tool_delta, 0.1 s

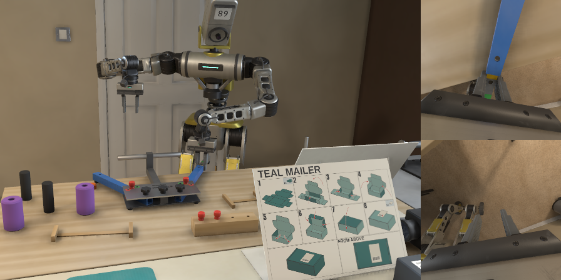R -335 458 1967, 0 100 0, -100 0 -7, 43. L -14 645 1781, 0 100 1, -98 0 22, 19. Base. Camera 670, 1 28 96, 100 -4 0

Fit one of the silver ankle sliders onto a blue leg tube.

R500500500 L498501499500500500481 B500500500
